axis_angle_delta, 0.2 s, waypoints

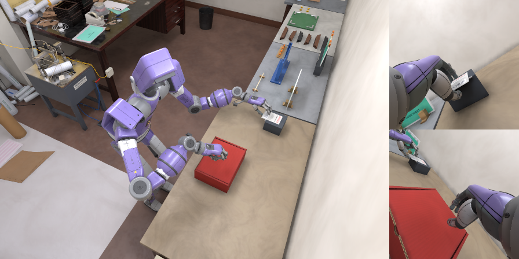R 494 -36 152, 32 12 -94, 79 51 33, 24, tips 15 27 124, 24 66 125, 6 66 126, -10 40 66. L 609 450 84, 70 -5 -71, -71 5 -70, 35, tips 15 -22 124, 23 -72 126, 6 -72 125, -10 -41 66. Base. Camera 706 -748 1269, -28 57 -77, 89 45 1

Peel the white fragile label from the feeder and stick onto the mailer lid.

right position: 0.0 0.0 0.0; gripper: 2.4; thumb: 0.0 0.0 0.0; index: 0.0 -0.1 0.0; middle: 0.0 0.0 0.0; ring: 0.0 0.0 0.0
left position: 0.0 0.1 0.0; rotation: 0.26 -0.95 0.15 0.3; gripper: 3.4; thumb: 0.0 -0.1 0.0; index: 0.0 0.2 0.0; middle: 0.0 0.1 0.0; ring: 0.0 0.0 0.0
base: 0.0 0.0 0.0
